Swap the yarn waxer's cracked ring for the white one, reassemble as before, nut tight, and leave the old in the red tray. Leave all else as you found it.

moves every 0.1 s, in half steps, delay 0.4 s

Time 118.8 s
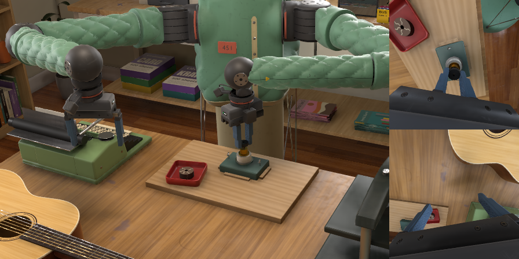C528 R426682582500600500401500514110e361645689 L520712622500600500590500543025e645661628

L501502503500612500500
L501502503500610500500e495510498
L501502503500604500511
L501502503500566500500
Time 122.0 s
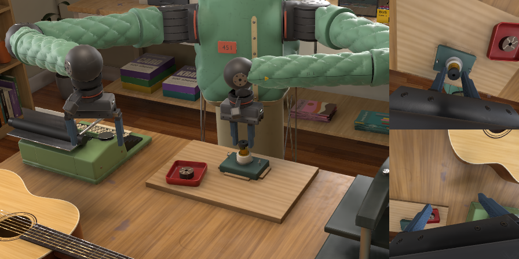C528 R426682582500600500401500514110e361645689 L520713622500600499403500524036e645657628

L504496502500398500500e496498498
L504498502500436500500
hold
hold
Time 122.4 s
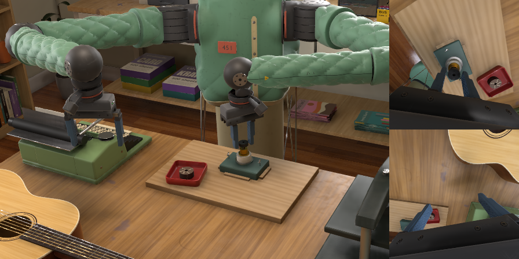C528 R426682582500600500401500514110e361645689 L520712622500600500412500453036e645656628

L501498503500500500464
hold
hold
hold
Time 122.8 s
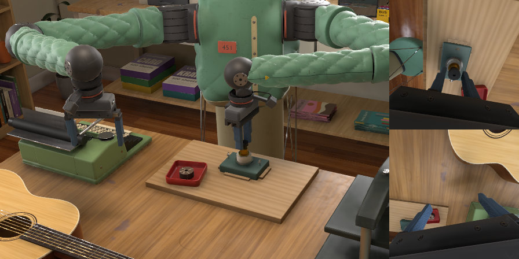C528 R426682582500600500401500514110e361645689 L520712622500600500445500417036e645655628

hold
hold
L504496502500546500500
L504496502500594500500e501510498
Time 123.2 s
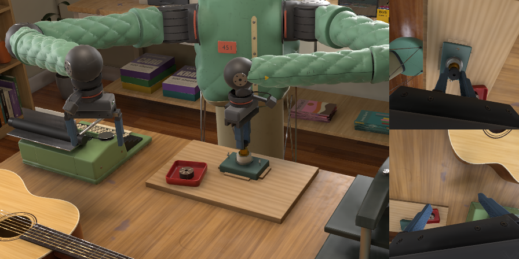C528 R426682582500600500401500514110e361645689 L520713622501600500445500417026e645655628

L504496502499610502500
L504496502500612500500
L504496502500610500500e495512498
L504496502500610500500
L504496502500610500500e495512498
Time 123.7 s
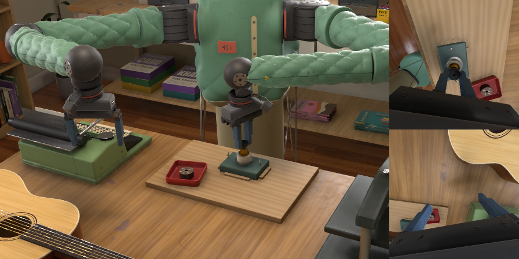C528 R426682582500600500401500514110e361645689 L520713622500600500409500458026e646656628

L504496502500610500500
L504496502500612500500e495510498
L504496502501610498500
L502496501501612498500
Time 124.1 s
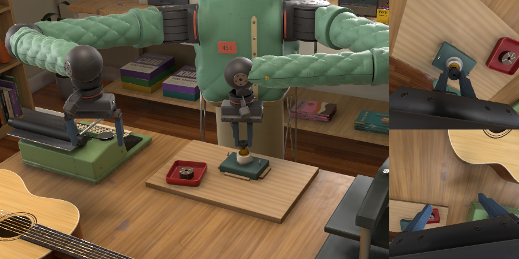C528 R426682582500600500401500514110e361645689 L520713622500600500408500539026e646658628

L502496501500612500500e493514497
L502496501500612500500
L502496501500610500500e495506498
L502496501500612500500
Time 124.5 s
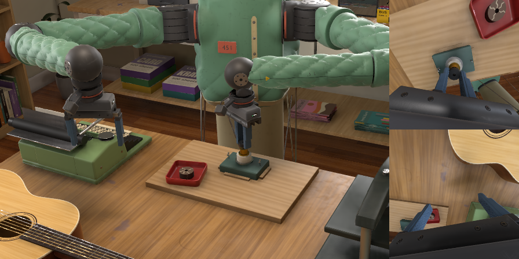C528 R426682582500600500401500514110e361645689 L520713622500600500467500594025e646659628

L502496501501610498500
L502496501501612498500e497512497
L502496501500610500500
L502496501500612500500
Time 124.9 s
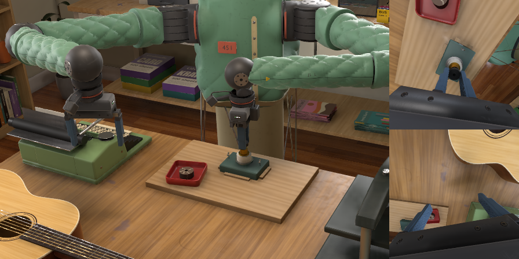C528 R427682582500600500401500514110e361645689 L520713622500600499539501592025e646660628

L502496501501614498500e491506496
L501496503499612497500
L501496503498612499500
L501496503500610500500e493510497
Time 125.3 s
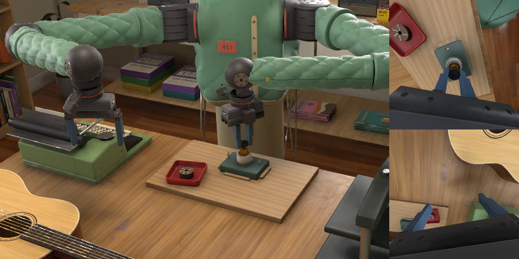C528 R426682582500600500401500514110e361645689 L520713622499600500597501523025e646662628

L501496503500612500500
L501496503498612499500e493504497
L501496503498602499511
L502496501500566500500
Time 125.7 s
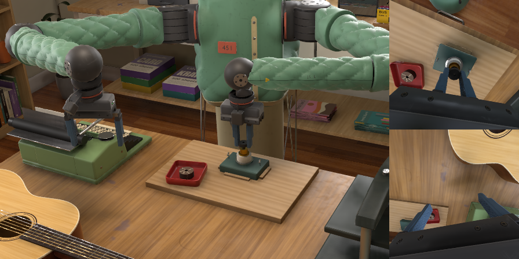C528 R426682582500600500401500514110e361645689 L520713622500600500588500452025e645663628

hold
L503498503499504502500
L503498503499492502500
L502498501500454500500
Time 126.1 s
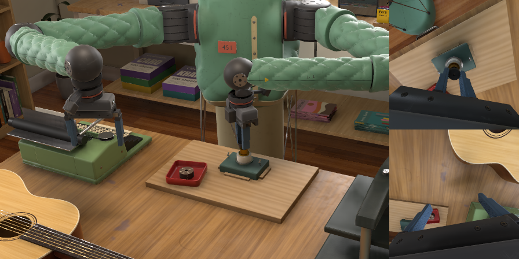C528 R426682582500600500401500514110e361645689 L519713622500600500529500404031e645663628

L502498501500412500500e496498498
L501498503500390500500
L504496502500386500500
L502496501500390500500
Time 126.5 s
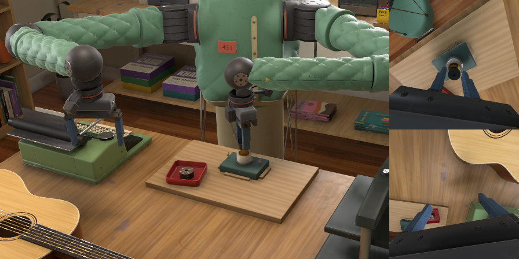C528 R426682582500600500401500514110e361645689 L520713622500600500538500408036e645664628

L502498501500388500500e495500498
L501498503500388500500
L501498503498388499500e495494498
L503500503500386500500
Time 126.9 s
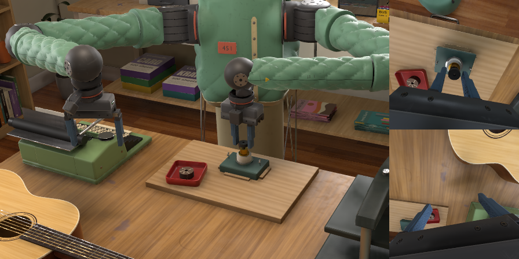C528 R426682582500600500401500514110e361645689 L520713622500600500594500465036e645663628

L502496501500388500500
L502496501500392500500e495500498
L501496503500390500500
L501496503500388500500
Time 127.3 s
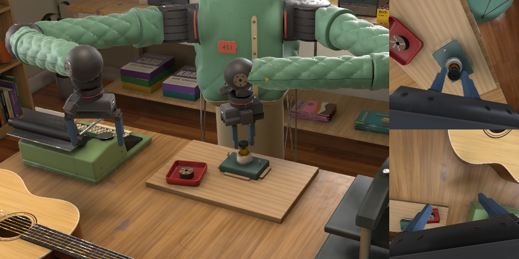C528 R426682582500600500401500514110e361645689 L520713622500600500588500548036e645661628

L502498501500390500500e496496498
L502498501500390500500
L504496502500388500500
L503498503500388500500
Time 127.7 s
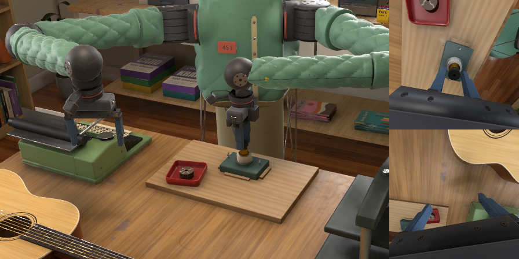C528 R426682582500600500401500514110e361645689 L520713622500600500534500594036e645660628

L501498503499388502500e498498499
L501498503499388502500
L504496502500388500500
L504498502500390500500e496500498
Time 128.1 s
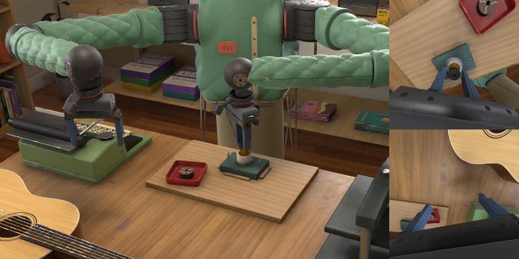C528 R426682582500600500401500514110e361645689 L520713622500600500444500583036e645659628

L502498501500392500500
L501496503500388500500e495498498
L501496503500388500500
L501496503499390502500e498498499
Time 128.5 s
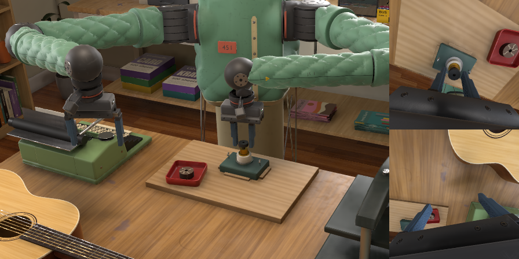C528 R426682582500600500401500514110e361645689 L520713622500600500401500515036e646657628

L502498501499394502500
L502498501500432500500
hold
hold
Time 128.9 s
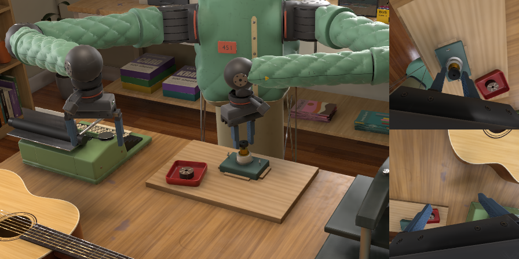C528 R426682582500600500401500514110e361645689 L520713622500600500422500437036e645656628

L504496502500500500464
hold
hold
L501498503
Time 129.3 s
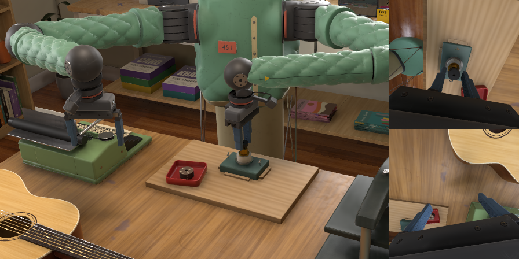C528 R426682582500600500401500514110e361645689 L520713622500600500445500417036e645655628

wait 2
L501498503500546500500e495502498
L501498503500594500500
L501498503500610500500
L501498503499612502500e495516498
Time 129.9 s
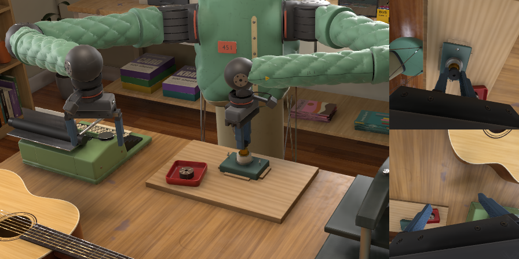C528 R426682582500600500401500514110e361645689 L520713622500600500445500417026e645655628

L501498503500612500500
L501498503500612500500
L501498503502614501500e499516497
L501498503502614501500
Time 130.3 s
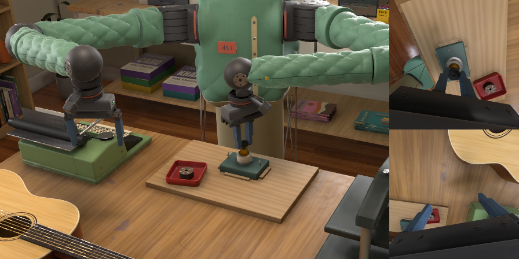C528 R426682582500600500401500514110e361645689 L520713622501600500410501457026e645656628

L501498503500612500500e493510497
L501498503500610500500
L501498503500610500500
L501498503500612500500e493516497
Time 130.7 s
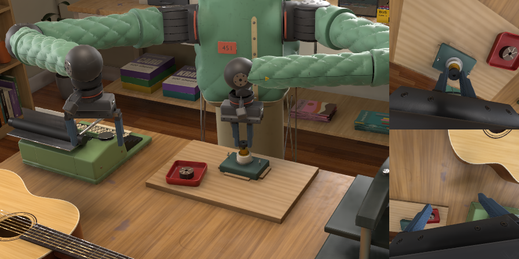C528 R426682582500600500401500514110e361645689 L520713622500600500408500539026e645658628

L501498503500610500500
L501498503500610500500e495508498
L501498503500610500500
L501498503500610500500
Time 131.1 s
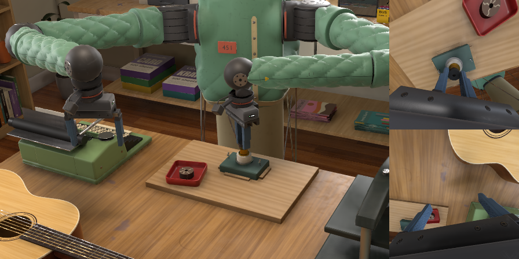C528 R426682582500600500401500514110e361645689 L520713622500600499468501595026e645659628

L501498503501610498500e497512497
L501498503501612498500
L501498503500612500500
L501498503500610500500e495512498
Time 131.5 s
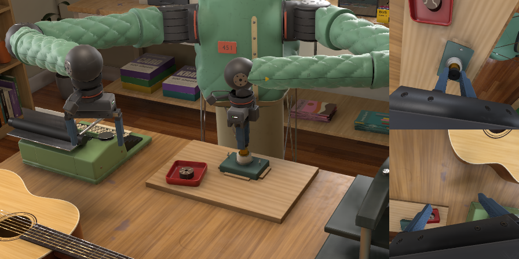C528 R426682582500600500401500514110e361645689 L520713622500600499557501582026e645661628

L501498503500610500500
L501498503500610500500e496508498
L501498503500614500500
L501498503500612500500
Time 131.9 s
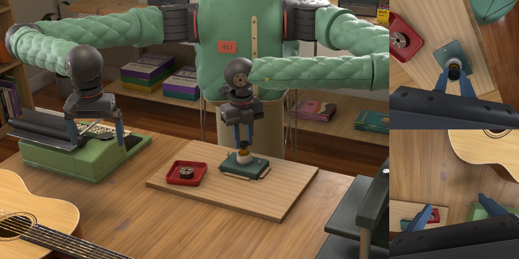C528 R426682582500600500401500514110e361645689 L520713622500600500599500512026e645662628

L501498503500610500500e495512498
L501498503500604500510
L501498503500564500500
hold
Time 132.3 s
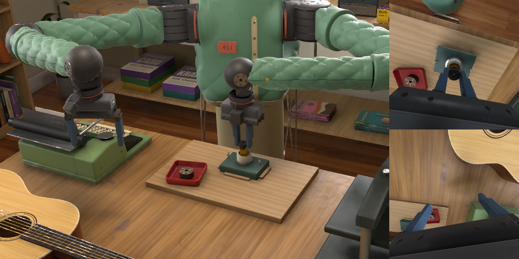C528 R426682582500600500401500514110e361645689 L520713622500600500576500435026e645663628

hold
L502498501500492500500
L502498501500454500500e496496498
L502498501500412500500
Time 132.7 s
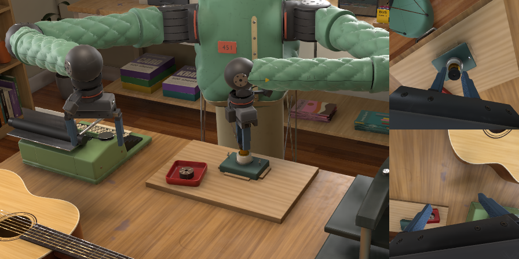C528 R426682582500600500401500514110e361645689 L520713622500600500526500404036e645664628

L504496502500390500500
L504496502499388502500
L501498503498388499500e499500497
L501498503500390500500
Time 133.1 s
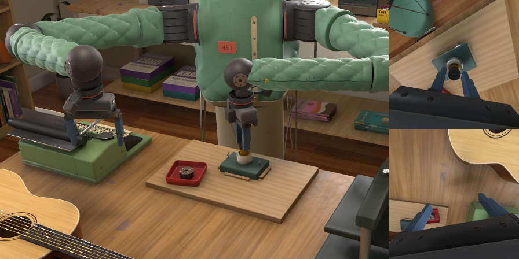C528 R426682582500600500401500514110e361645689 L520713622500600500547500412036e645663628

L501496503500388500500e496496498
L502498501500388500500
L500494500500388500500
L502496501500388500500e495502498
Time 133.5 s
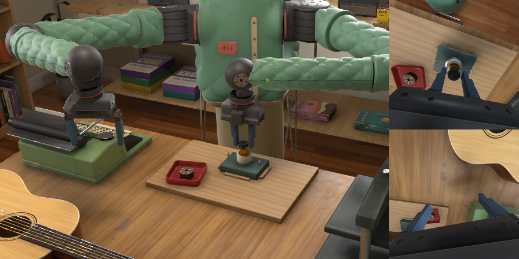C528 R427682582500600500401500514110e361644689 L520713622500600500597500475036e645662628

L503498503500388500500
L501498503500390500500e495500498
L502500501500390500500
L502498501498388499500e495498498
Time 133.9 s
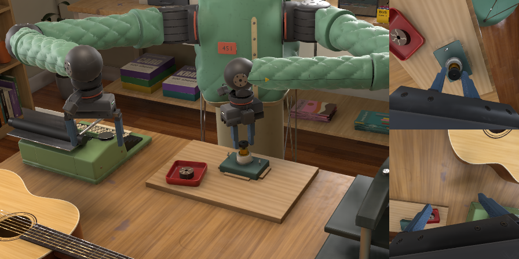C528 R426682582500600500401500514110e361645689 L520713622500600500589500546036e645662628

L502498501500388500500
L501496503499388502500e498500499
L503496503499388502500
L504496502500388500500e498494499
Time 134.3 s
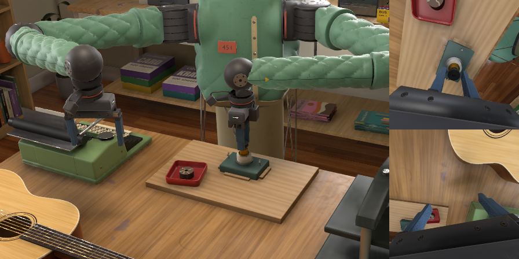C528 R426682582500600500401500514110e361645689 L520713622500600500515500599036e645660628

L502498501500388500500
L502496501500388500500
L501498503500388500500e495498498
L501498503500388500500
